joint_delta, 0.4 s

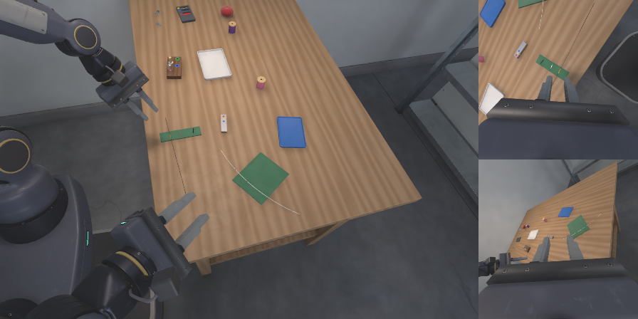R joints -20 9 2 126 118 14 72, 456 5 251, 63 67 -40, 40 -72 -57, 34. L joints 67 -7 33 128 19 33 67, 353 340 121, 43 -16 -89, -80 -51 -30, 24. Torso joints 399. Camera 476 -145 681, 14 48 -87, 98 -17 7

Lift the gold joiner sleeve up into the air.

R357555395466807469356500 L418685590407031578900500
